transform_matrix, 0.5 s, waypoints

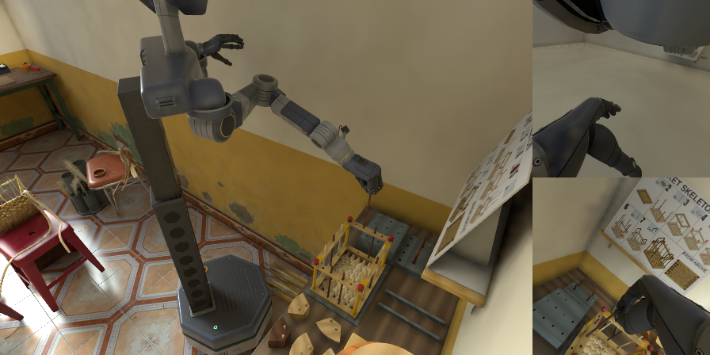R 519 -384 334, 19 -14 -97, 65 -73 23, 0, tips 16 41 122, 16 59 126, 4 50 122, -10 41 66, -21 39 59. L 280 318 600, 89 -2 -45, -35 58 -73, 96, tips 15 12 123, 21 -106 124, 4 -106 125, -13 -107 122, -28 -104 102. Base. Camera -6 -992 980, 23 76 -62, 95 -32 -5
right matrix: 0.738 0.647 0.192 0.519 0.673 -0.726 -0.141 -0.384 0.048 0.234 -0.971 0.334; gripper: 0.000; thumb: 0.016 0.041 0.122; index: 0.016 0.059 0.126; middle: 0.004 0.050 0.122; ring: -0.010 0.041 0.066; little: -0.021 0.039 0.059
left matrix: -0.277 -0.351 0.895 0.280 -0.811 0.584 -0.022 0.318 -0.515 -0.732 -0.447 0.600; gripper: 0.096; thumb: 0.015 0.012 0.123; index: 0.021 -0.106 0.124; middle: 0.004 -0.106 0.125; ring: -0.013 -0.107 0.122; little: -0.028 -0.104 0.102
base: 0.000 0.000 0.000

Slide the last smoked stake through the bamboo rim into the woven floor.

right matrix: 0.736 0.647 0.198 0.519 0.674 -0.726 -0.136 -0.388 0.056 0.233 -0.971 0.240; thumb: 0.016 0.043 0.122; index: 0.015 0.058 0.125; middle: 0.004 0.049 0.122; ring: -0.010 0.040 0.066
left matrix: -0.276 -0.351 0.895 0.280 -0.812 0.584 -0.022 0.318 -0.515 -0.732 -0.446 0.600
